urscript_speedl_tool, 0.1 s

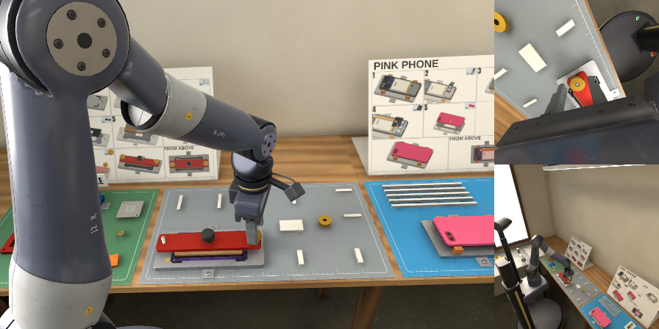R -7 534 492, 0 100 0, -24 0 -97, 42. Base. Camera 596, -3 60 80, 100 4 0

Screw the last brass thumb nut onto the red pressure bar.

speedl(in_tool([0.162, -0.097, -0.088, 0.01, 0.01, -0.49]), a=5)
rq_move(157)
set_base([0.000, 0.000, 0.00])
